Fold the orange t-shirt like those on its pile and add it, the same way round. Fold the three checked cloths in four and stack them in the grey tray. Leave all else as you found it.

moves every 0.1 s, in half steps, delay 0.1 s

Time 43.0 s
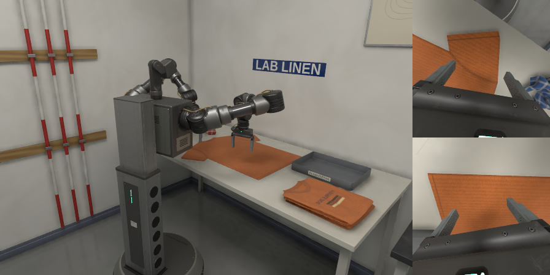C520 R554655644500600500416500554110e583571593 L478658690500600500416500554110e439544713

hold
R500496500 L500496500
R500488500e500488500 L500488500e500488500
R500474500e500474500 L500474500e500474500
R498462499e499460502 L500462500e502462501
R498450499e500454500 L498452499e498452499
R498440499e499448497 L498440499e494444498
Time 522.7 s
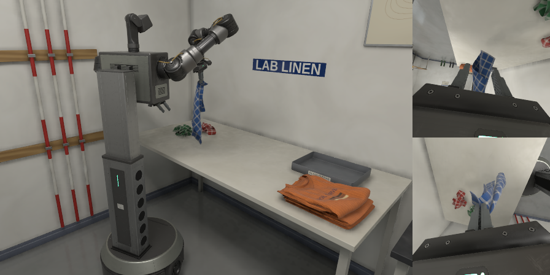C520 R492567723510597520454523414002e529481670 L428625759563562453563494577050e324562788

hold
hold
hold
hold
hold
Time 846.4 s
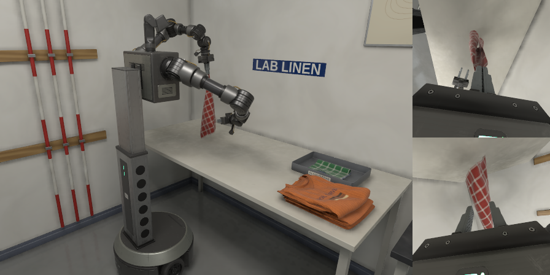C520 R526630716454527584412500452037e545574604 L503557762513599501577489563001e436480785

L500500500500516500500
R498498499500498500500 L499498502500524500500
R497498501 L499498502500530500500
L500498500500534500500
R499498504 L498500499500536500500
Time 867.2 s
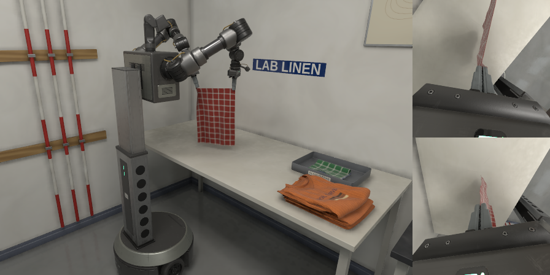C520 R544576705496600507465505407002e544489640 L486576728533594487464499407001e437480784

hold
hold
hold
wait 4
R503508503 L495508507
R504516508 L497516509
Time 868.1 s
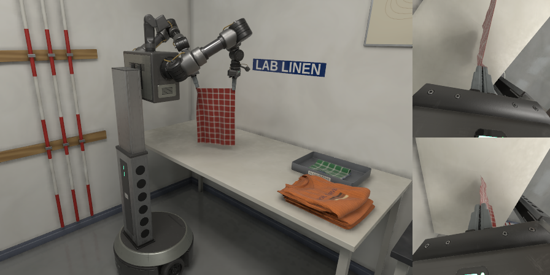C520 R544576705497600507465505407002e544489640 L486576728533594487464500407001e437480784

R505528515 L500530517503500503500
R509538522e506516530 L506540524504500501500
R511550534e506522541 L511550534
R515552542 L515552542504500499500
R516550550 L517550553503500499500
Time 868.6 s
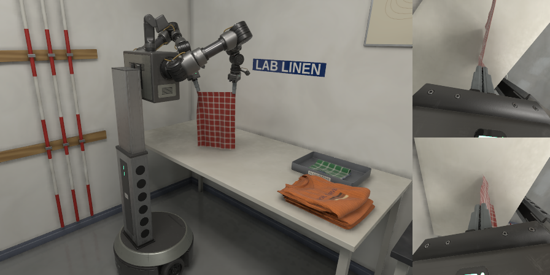C520 R546585711497600507464505407002e545493648 L488585733533594488464501407001e440488788

R520544556503500499500 L519544558503500497500
R521542559 L518542560501500496500
R521542559505500498500 L516542561504500495500
R520544556 L515544559504502495500e490538533
R521548554 L517548557506502496500
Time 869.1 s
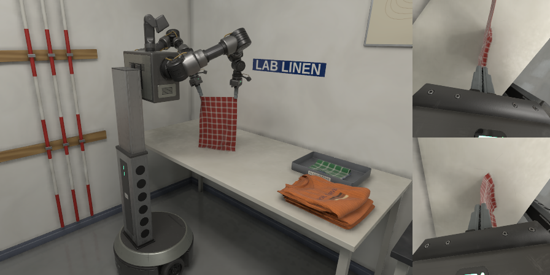C520 R550594723497600508465507407002e546500658 L493594745537592489464503407001e439497796

R519550552503500499500 L517550553506500496500
R521552553505500498500 L517552553506500496500
R520554550e502558541 L515552552506500496500
R520554550505502498500 L515554552505500498500
R518554549 L515554552507500498500
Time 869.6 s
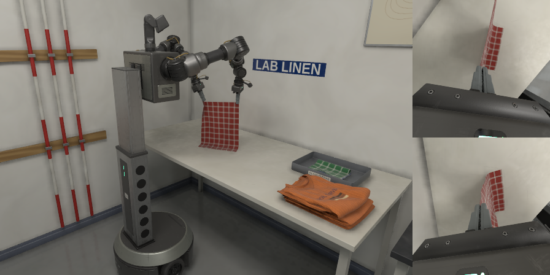C520 R556607736498599511464509407002e546513672 L497607758541591493464508407001e438509804

R518554549505500498500 L517554553507500498500
R518554549507500498500 L515552552507500498500
R518554549508500496500 L515554552507500498500
R517554551508500496500 L516554550509500499500
R518556549508500496500 L516554550509500499500
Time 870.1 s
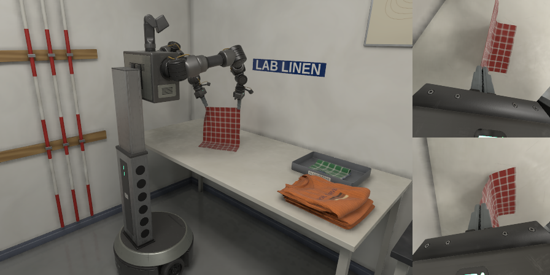C520 R560619747500599515465514408002e543524682 L502619769543590497465514407001e437520808

R518556549508500496500 L514554550507500498500e494556515
R518556549508500496500e479566539 L514556550507500498500e489560517
R518556549508500496500 L514556550507500498500
R517556547508500496500 L514556550507502498500
R516552542 L513552545507500498500
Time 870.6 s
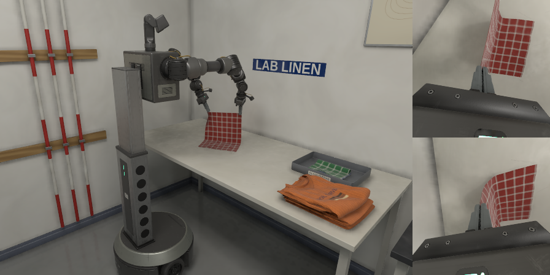C520 R564632758502598520465519408002e538539692 L506632780544590501465519408001e436532811

R514544537505500498500 L511544540507500498500e493544506
R511532528505502498500 L509530529
R506520517 L503520520504500499500e491530507
R504508508e488520509 L500510511e495518502
R501502503 L498506506e495514502
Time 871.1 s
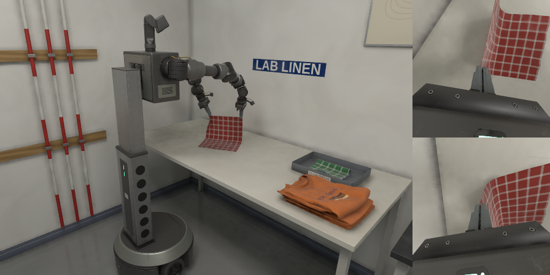C520 R566639764503597523465522409002e532547698 L508639786545589504465522409001e435539812

Le499500502
hold
hold
hold
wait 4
L497500501501504503500
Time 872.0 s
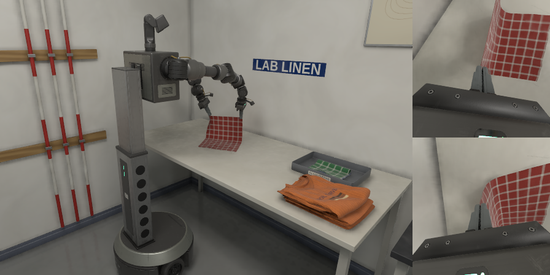C520 R566639764503597523465522409002e531549699 L508639786546589504465522409001e434541812

L497502501503508503500
L498502499508514503500
L498502499511518504500
R503500499 L499500497513524505500
L498500499514530507500
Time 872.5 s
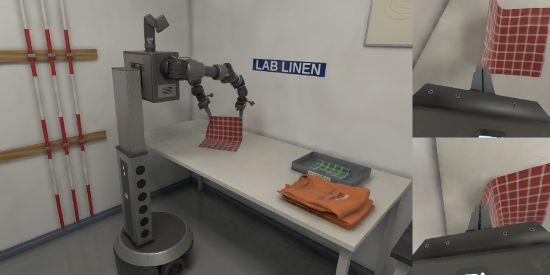C520 R566639764503597523465522409002e531549699 L508639786545589504457525413001e435540811

R501502498503498499500 L497502497516532508500
L497502497516532508500e514494492
L497502497516530508500e508504496
R501500498 L497502497514530507500
R501500498 L497502497514530507500
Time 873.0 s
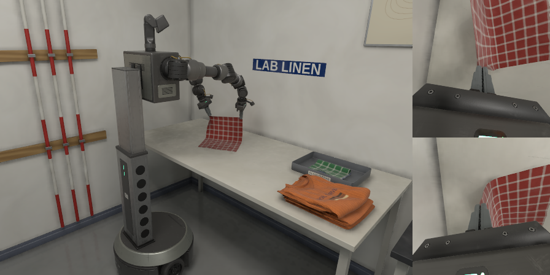C520 R566639764503597524466523409002e532549697 L508640785540591505434533433001e438539809

R499502497 L495504496515532506500
R501502498 L498502495515532506500e508498495
R501502496 L498502495515532506500e505506498
L498502495516530508500
R501502498 L496504494516530508500
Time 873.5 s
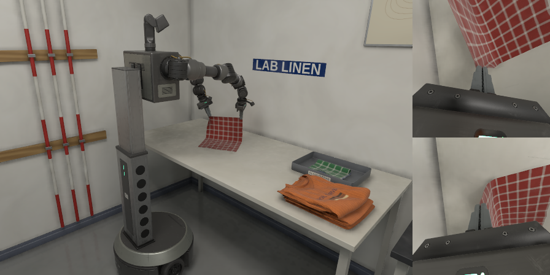C520 R566640763503597524466523409002e532549697 L508640784538592505419536454001e440538808

R501500498502500501500 L498500495516530508500
R499504496 L498502495514532507500
R499504496503500499500 L498504495514532507500e508506495
R499504497 L496504494512532507500e502512501
R499504497 L496504494512530507500
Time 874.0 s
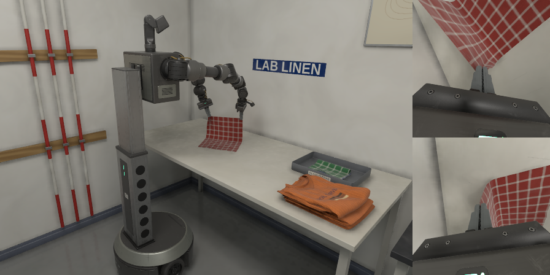C520 R567641763504597525466525409002e534549695 L507641783534594508408534483001e443538805

R497504497503498499500 L497504497512530507500
R499502497 L498504495512532507500
R500502494 L498504495512532509500
R499504496503500499500 L496504494512532509500
R498504495503500499500 L496504494512532509500
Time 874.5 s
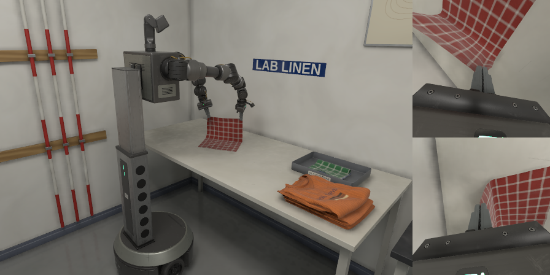C520 R566642762504597526467526409002e536549693 L506642782531595509405530508001e445537803

R498506495504500499500 L494508493512532507500
R498506493 L496508494512532507500
R499508491 L496508492512532509500
R499506491503500499500 L497508490512532509500
R497508490 L495510490512532509500
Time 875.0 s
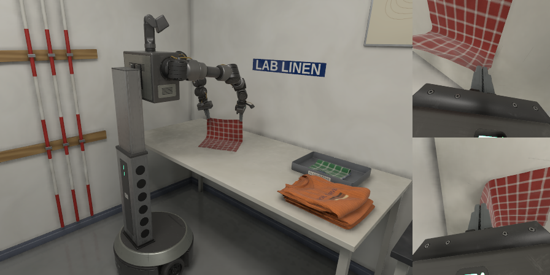C520 R566643760505596528467528410002e539549689 L505644780527596511410521538001e450535799

R498508489503500499500 L493510491512532509500
R496512488504498499500 L492512486510530508500
R497516484505498498500 L491516484510528508500
R496524477507498498500 L490524475509526510500
R494530470510500497500 L489528471509524510500
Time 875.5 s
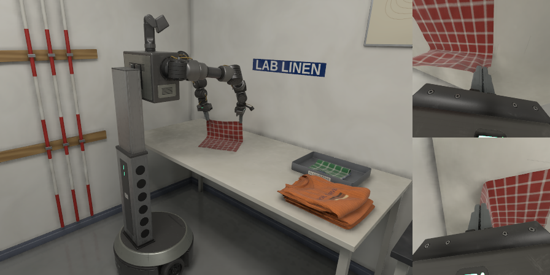C520 R565646758506595531468531411002e541550685 L503647778524596513420512558001e453535796

R491536461510500497500 L490534464509522512500
R490540458510500497500 L489538460509522512500
R489538460507498498500 L490538458507522509500e530522458
R490536464507500498500 L490532464506518507500e528514457
R493526474 L491524473504514506500e524502464
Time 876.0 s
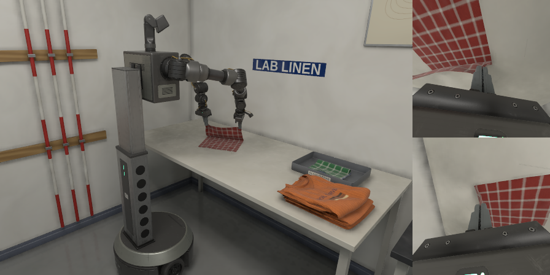C520 R563655748508592537469538413002e548555672 L501656768518597515432501574001e460540785

R494518483503500499500 L494516483503508503500e516504474
R499508491 L496508492e510500484
L499502497500502500500
R498502499
hold
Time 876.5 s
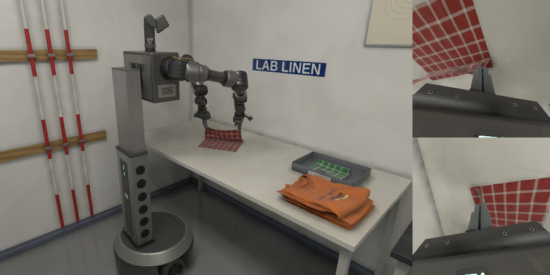C520 R562658745508592538469539413002e549557669 L500659766518597516435499576001e463540781

hold
R500500500
hold
hold
hold
